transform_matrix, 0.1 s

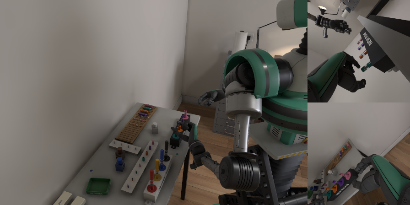R 472 106 104, -42 86 -30, 87 29 -40, 26, tips 15 27 124, 24 67 125, 6 68 125, -10 40 67, -21 39 60. L 307 327 107, 76 62 20, -63 77 -2, 23, tips 15 -21 124, 16 -74 126, 6 -44 74, -10 -41 66, -21 -39 60. Base. Camera -564 687 840, 81 -23 -54, -27 -96 0
right matrix: 0.256 0.869 -0.423 0.472 0.430 0.289 0.855 0.106 0.866 -0.400 -0.300 0.104; gripper: 0.026; thumb: 0.015 0.027 0.124; index: 0.024 0.067 0.125; middle: 0.006 0.068 0.125; ring: -0.010 0.040 0.067; little: -0.021 0.039 0.060
left matrix: 0.168 -0.632 0.757 0.307 0.107 0.775 0.623 0.327 -0.980 -0.024 0.198 0.107; gripper: 0.023; thumb: 0.015 -0.021 0.124; index: 0.016 -0.074 0.126; middle: 0.006 -0.044 0.074; ring: -0.010 -0.041 0.066; little: -0.021 -0.039 0.060
base: 0.000 0.000 0.000

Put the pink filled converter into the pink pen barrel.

right matrix: 0.256 0.869 -0.423 0.472 0.430 0.289 0.855 0.106 0.866 -0.401 -0.300 0.104; index: 0.023 0.067 0.125; little: -0.021 0.039 0.059
left matrix: -0.001 -0.653 0.757 0.319 -0.065 0.756 0.652 0.337 -0.998 -0.049 -0.043 0.109; thumb: 0.016 -0.020 0.124; index: 0.016 -0.073 0.125
